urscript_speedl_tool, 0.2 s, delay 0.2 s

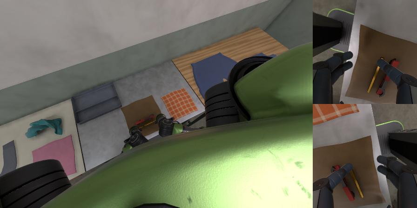R 33 785 160, 0 100 0, 27 0 -96, 50, tips 0 -34 146, 12 33 147, -12 33 147. L -129 784 81, 0 100 0, -58 0 82, 50, tips 0 34 145, 12 -33 147, -12 -33 147. Base. Head -24 67. Camera 861, 0 92 38, 100 0 0

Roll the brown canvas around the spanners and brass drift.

speedl(in_tool([-0.011, -0.004, 0.076, -0.01, 0.00, 0.04]), a=5) # right
rq_move(154) # right
set_thumb([0.000, 0.000, 0.000]) # right
set_index([0.000, 0.000, 0.000]) # right
set_middle([0.000, 0.000, 0.000]) # right
speedl(in_tool([0.009, 0.015, 0.076, 0.00, 0.00, 0.04]), a=5) # left
rq_move(153) # left
set_thumb([0.000, 0.000, 0.000]) # left
set_index([0.000, 0.000, 0.000]) # left
set_middle([0.000, 0.000, 0.000]) # left
set_base([0.000, 0.000, 0.00])
set_head([0.00, 0.00])
